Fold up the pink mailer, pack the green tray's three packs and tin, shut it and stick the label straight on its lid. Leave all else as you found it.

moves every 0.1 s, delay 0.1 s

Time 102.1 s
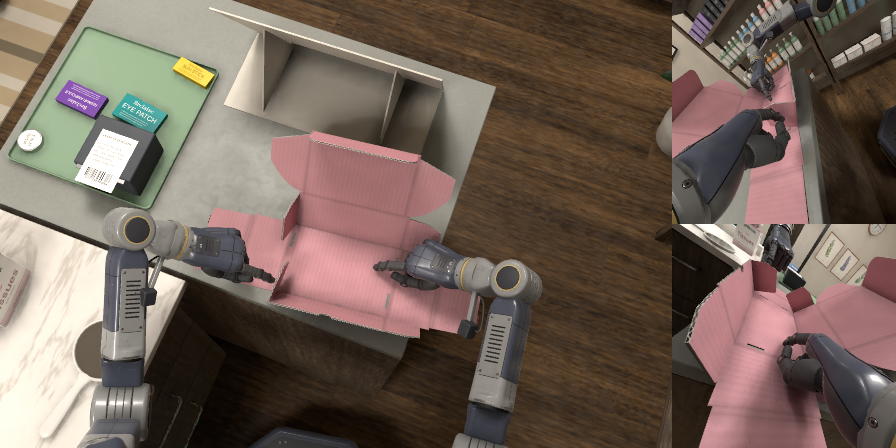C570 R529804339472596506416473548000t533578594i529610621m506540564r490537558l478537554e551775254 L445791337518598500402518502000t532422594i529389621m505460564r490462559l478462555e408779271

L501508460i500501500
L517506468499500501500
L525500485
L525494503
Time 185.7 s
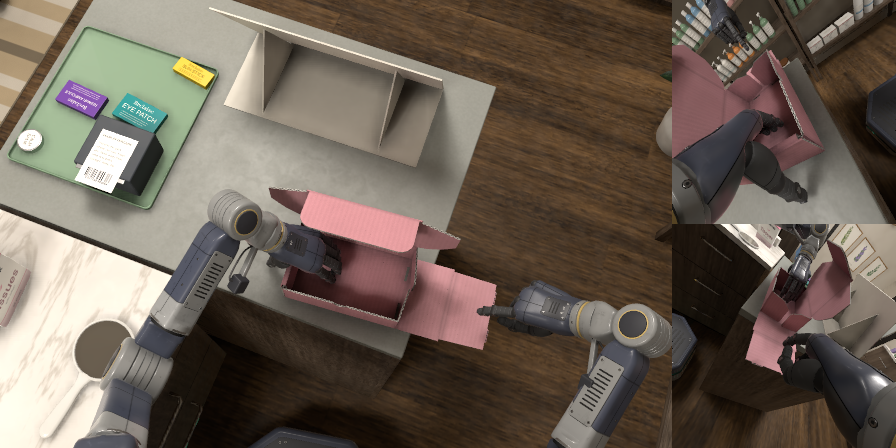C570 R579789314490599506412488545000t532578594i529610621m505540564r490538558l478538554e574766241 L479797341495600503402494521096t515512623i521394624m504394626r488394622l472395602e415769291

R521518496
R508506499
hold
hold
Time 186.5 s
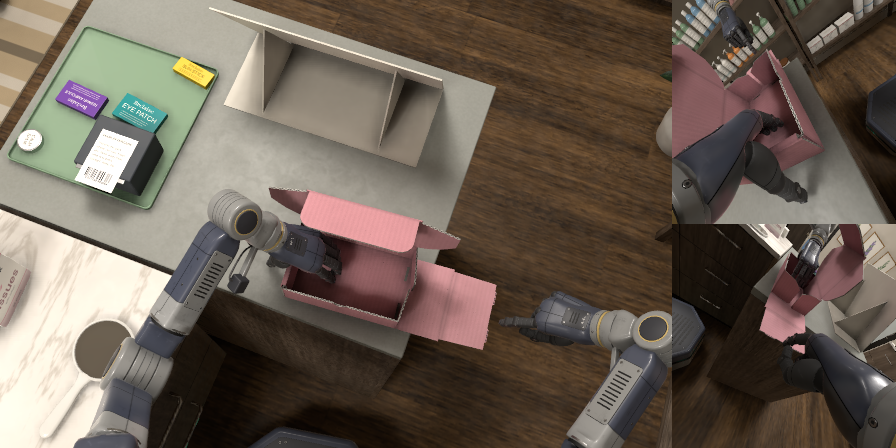C570 R586796313492600505411490544000t532578594i529610621m505540564r490538558l478538554e575765241 L479797342495600503402494521096t515512623i521394624m504393625r488394622l472395602e415769291

R501501502
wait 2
R500500500
Lm498496502
hold
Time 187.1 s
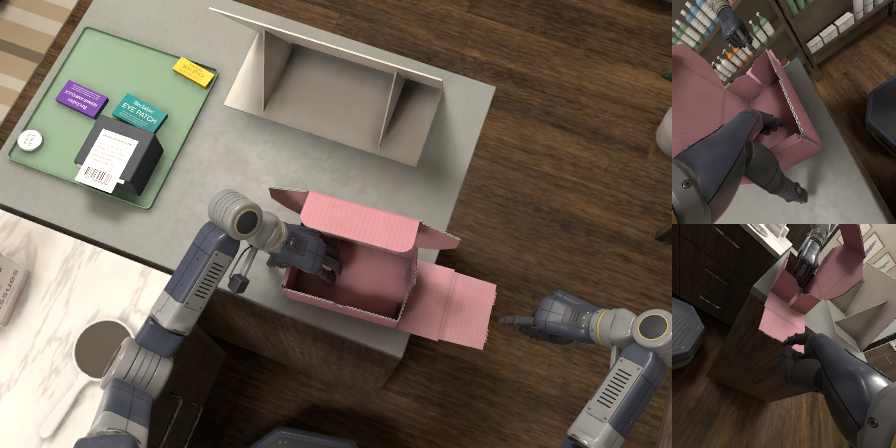C570 R587796313492600505411490544000t532578594i529610621m505540564r490538558l478538554e575764242 L479797342495600503402494521096t515512623i521394624m504393625r488394622l472395602e415769291

hold
hold
hold
Lm497496501
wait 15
R498517505499499500500
R494531509499498500500
R487525509
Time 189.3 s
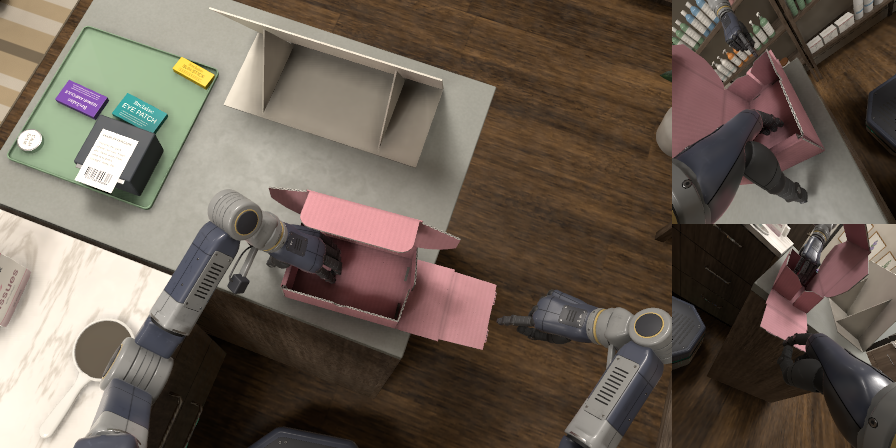C570 R585802315492600504410491543000t532578594i529610621m505540564r490538558l478538554e574765243 L479797342495600503402494521096t515512623i521394624m504393625r488394622l472395602e415769291

R483509507
R486493505
R490483503i500503499
R491479503501499501500i501508497
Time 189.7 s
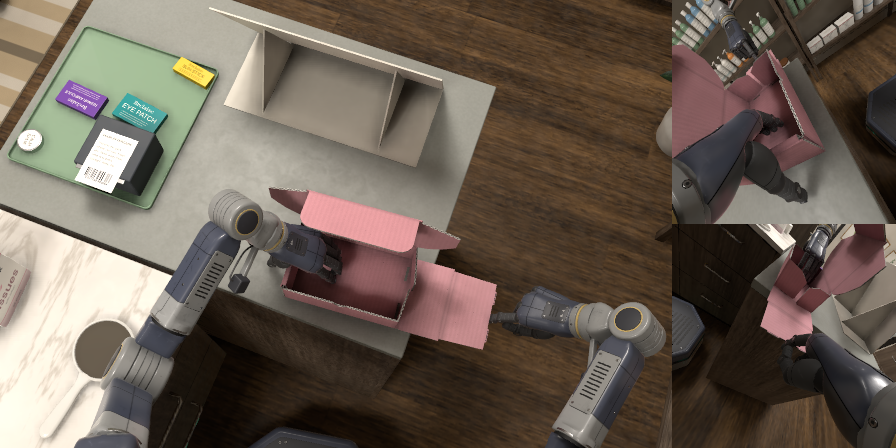C570 R581801316492600504410491543000t532578594i527601625m505540564r490538558l478538554e572767243 L480797341495600503402494521096t515512623i521394624m504395625r488394622l472395602e415769291

R489479504502499503500i502511496
R480483506503500506500i502513495 Lm498494501
R472487508504500508500i502514495
R465490510504500511500i502515494 Lm498493501
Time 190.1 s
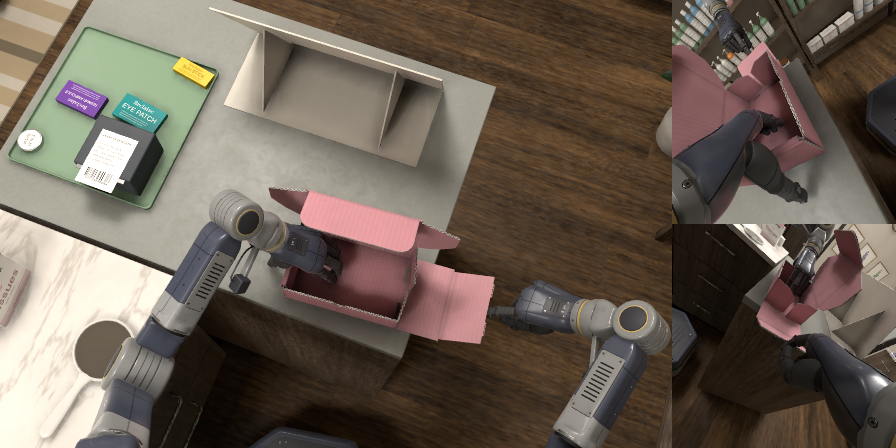C570 R575792318483598510411481542000t532578594i528602624m505540564r490538558l478538554e571767244 L480797341495600504402494521096t515512623i521394624m504395625r488394622l472395602e415769291

R461493512504499512500i502514495e488510499
R468483511505500510500i501507497
R473478508505500509500
R475474507503500506500i501503498
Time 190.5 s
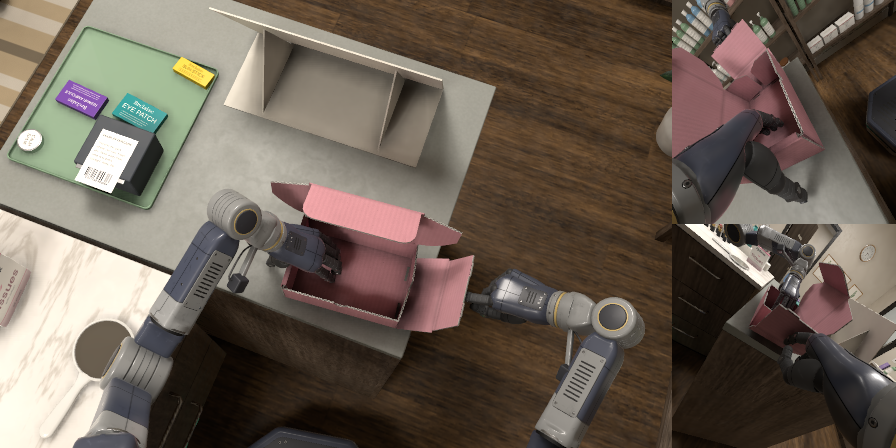C570 R559786323468593516415464539000t532578594i529615619m505540564r490538558l478538554e566771245 L479797342495600503402495521096t515512623i521394624m504392625r488394622l472395602e415769291

R475472507i501502499
R473472509 Lm498497501
R470476510
R468486510500500499500i500501500
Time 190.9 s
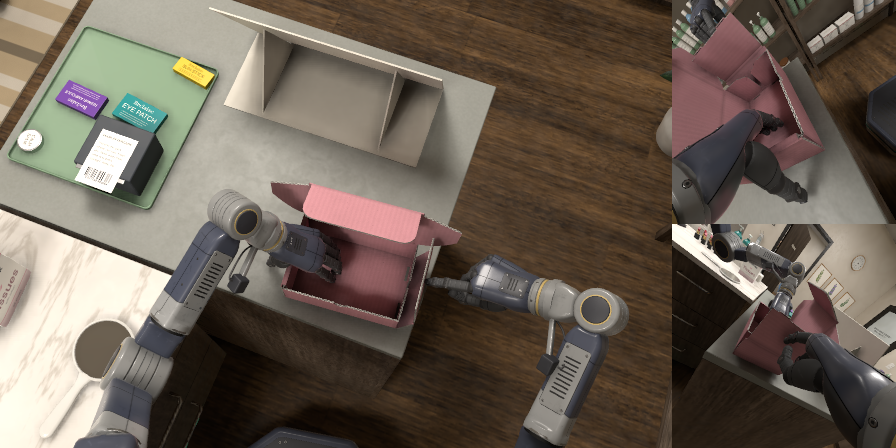C570 R547774327467593517416463539000t532578594i530616619m505540564r490538558l478538554e565771248 L479797342495600503402494521096t515512623i521394624m504392625r488394622l472395602e415769291

R466496509499499497500i499499500
R470506507499495498500i499498501
R478511504500490500500i499498501 Lm498498502
R488509502500492500500i500498501
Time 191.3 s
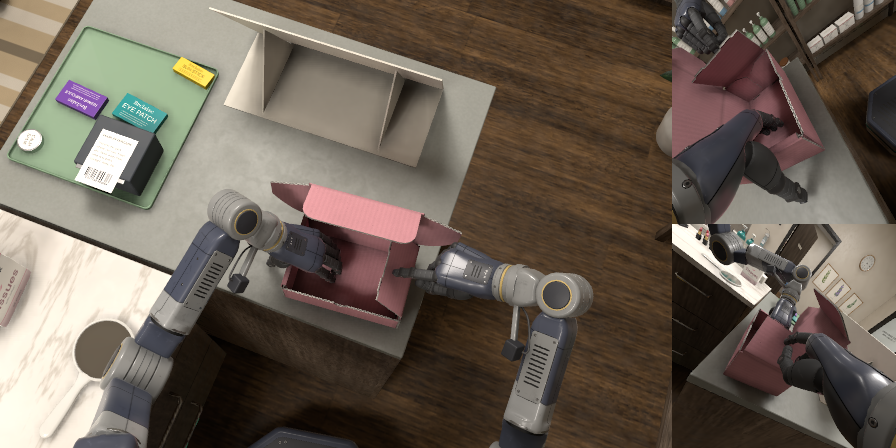C570 R534775330468594514412465533000t532578594i529614620m505540564r490538558l478538554e562771252 L479797342495600503402494521096t515512623i521394624m504392625r488394622l472395602e415769291

Ri500497501
Ri501496502
Ri501496502
R501501500i501496502
Lm498498501
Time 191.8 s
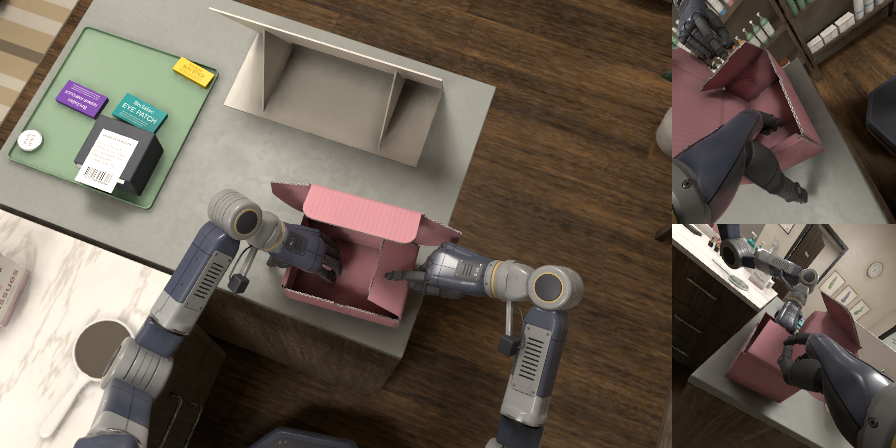C570 R533776330467594513411465531000t532578594i529611621m505540564r490538558l478538554e562771252 L479797342495600503402495521096t515512623i521394624m504393625r488394622l472395602e415769291

hold
hold
Lm498499502
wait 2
Ri500498500
Lm498499502
Ri500497500
hold
Ri499497501 Lm498500502
Ri499497501
Ri499497501
Ri499497501
hold
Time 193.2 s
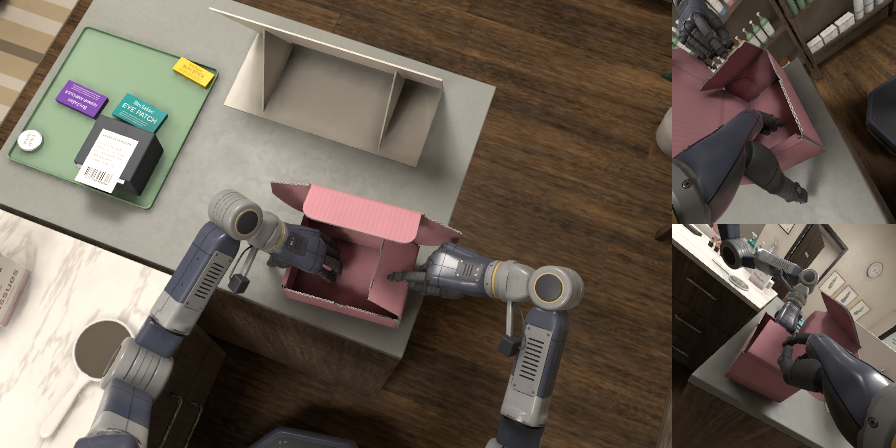C570 R534776330467594513411465531000t532578594i529607622m505540564r490538558l478538554e562771252 L480797342495600503402495521096t515512623i521394624m504393626r488394622l472395602e415769291

Lm498500503
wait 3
Ri500499501
hold
Ri500500501
Ri500502500
hold
Lm498500501
Ri500502499
Ri500503499
hold
Ri500503499
Ri500503499
Ri500503498
Ri500503498
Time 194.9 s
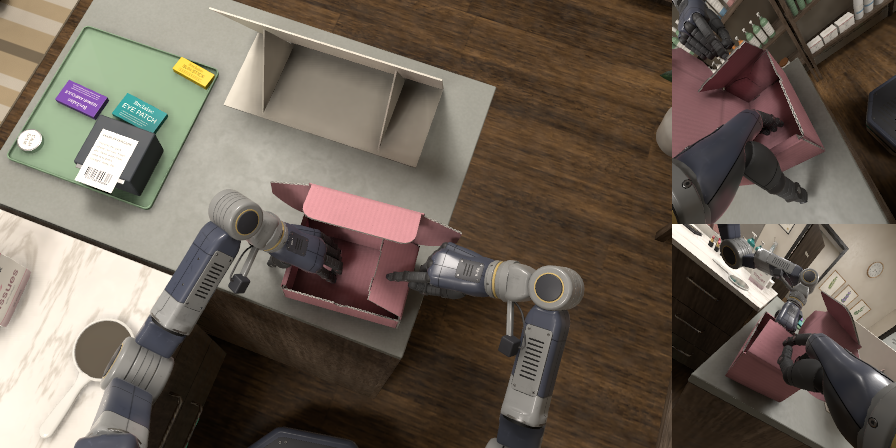C570 R534776330468594513411465531000t532578594i529611621m505540564r490538558l478538554e562771252 L480797342495600503402494521096t515512623i521394624m504394625r488394622l472395602e415769291

Ri500503498
Ri500500499
Ri500499501
Ri500499501 Lm499499502
hold
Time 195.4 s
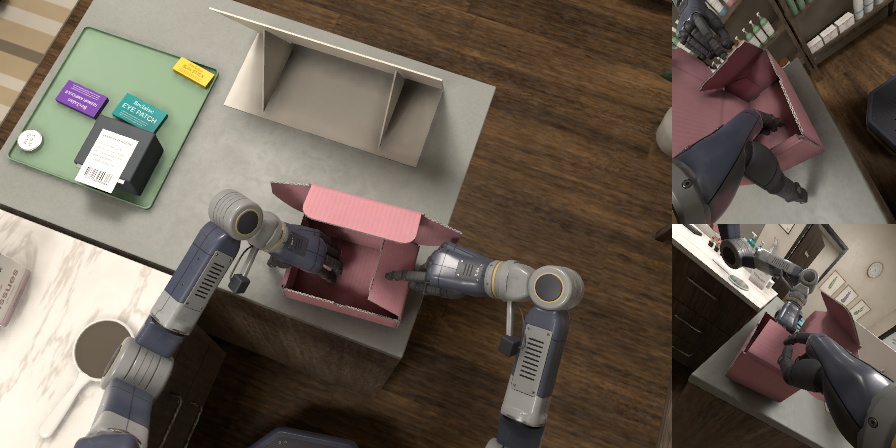C570 R534776330467594513411465531000t532578594i529612621m505540564r490538558l478538554e562771252 L480797342495600503402494521096t515512623i521394624m504393625r488394622l472395602e415769291

Ri500498501
Lm499500503
hold
hold
Ri500498501
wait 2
Rt500498503m500499501 Lm498500502
Rt499483517i497497501m500498514r500500504l500499501
Rt494457530i496495503m499513544r499500532l502495514
Rt489431528i494494503m499547558r498524558l500508543
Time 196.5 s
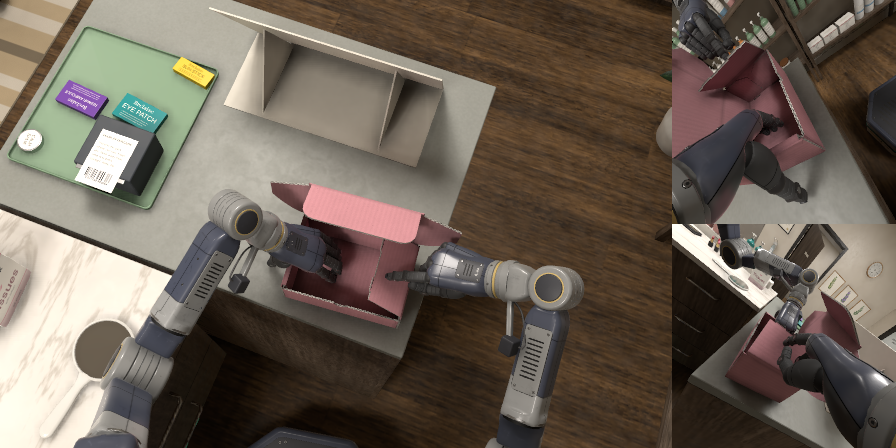C570 R533776330467594513411465531000t532570604i528611621m506538571r490537561l478537555e562771252 L480797342495600503402495521096t515512623i521394624m504393625r488394622l472395602e415769291

Rt487434515i494495502m499559545r497557558l494542553
Rt487447500i496496501m499549519r498569533l492566535
Ri497498501m500525502r499549507l496555509
Ri498498501m500515500l498532493
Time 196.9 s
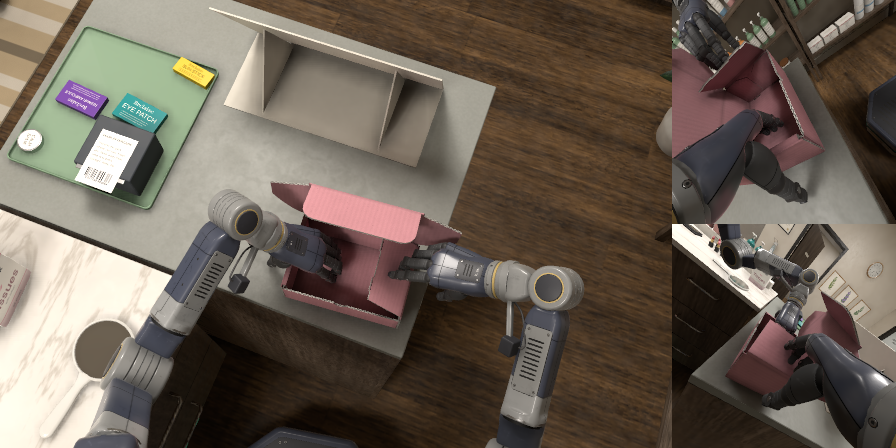C570 R533776329467594513411465530090t518497625i522607623m504595625r487594624l473583610e562771252 L480797342495600503402495521096t515512623i521394624m504393625r488394622l472395602e415769291

Rm500509500r500507498
R499501500500500501500t500508501i499491502m500495500r500497499l500487503
R493503497501499505500t500510502i500495502m500496500l500498501 Lm498500501
R487506494503498509500t500509501i501494501m500495500r500495500
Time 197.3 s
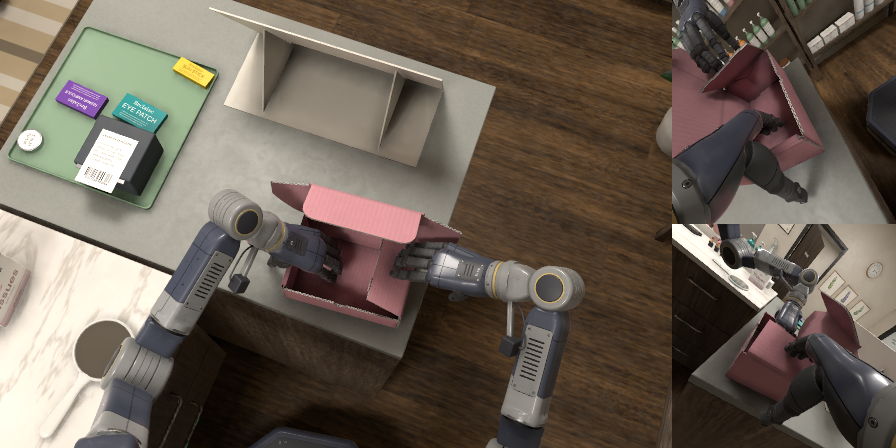C570 R533776329466593513412463530093t515493624i520601625m504600625r487603621l472594607e561771251 L480797342495600503402495521096t515512623i521394624m504394626r488394622l472395602e415769291

R484508492504497510500t500506500i501496500m500495500r500494500l500501500
R484508492503497510500m500495500r500494500l500488503
R488507495502498509500t500504500i500497499m500495500r500495500l500501500
R492507499502499506500t500505500i500497499m500495500r500494500l500498501
